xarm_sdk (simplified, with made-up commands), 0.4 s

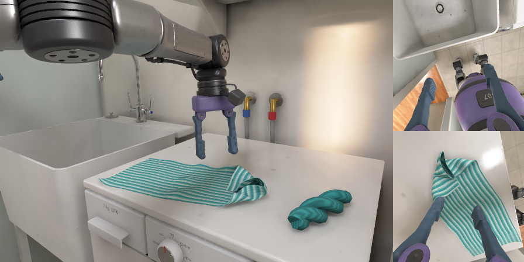R 597 -494 86, -4 -11 -99, -79 61 -4, 60. L 375 93 252, 0 0 -100, 0 -100 0, 100. Camera 107 -800 273, 78 58 -24, 59 -81 -2
right.set_servo_cartesian([597.3, -494.0, 86.2, -178.0, -6.1, -128.0])
right.set_gripper_position(508)
left.set_servo_cartesian([375.2, 92.8, 252.1, 180.0, 0.0, 0.0])
left.set_gripper_position(850)

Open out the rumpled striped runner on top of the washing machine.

right.set_servo_cartesian([600.0, -500.8, 63.7, -177.4, 10.0, -132.9])
right.set_gripper_position(84)
left.set_servo_cartesian([375.2, 92.6, 252.0, 180.0, 0.0, 0.0])
